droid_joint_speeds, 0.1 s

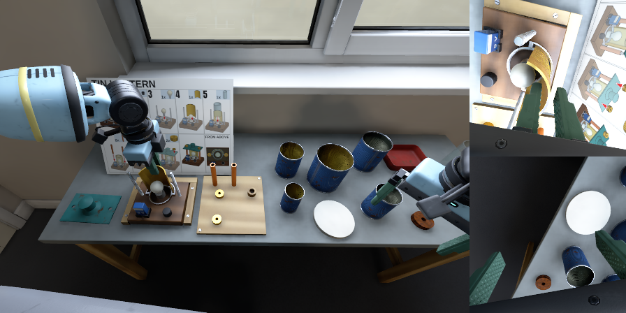R joints 118 69 -89 130 -91 90 -74, 393 -296 205, 1 1 -100, 70 71 1, 110. L joints 125 45 -114 98 92 -71 -34, 526 262 121, 0 1 -100, 100 7 0, 17. Torso joints 384. Base. Head 6 50. Camera 199 8 583, 64 7 -77, 11 -99 0

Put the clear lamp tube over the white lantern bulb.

[0.00, 0.00, 0.00, 0.00, 0.00, 0.00, 0.01, 0.00, 0.20, 0.19, 0.09, 0.28, 0.08, -0.22, 0.07, 0.85, 0.000, 0.000, 0.000, 0.00, 0.00, 0.00]
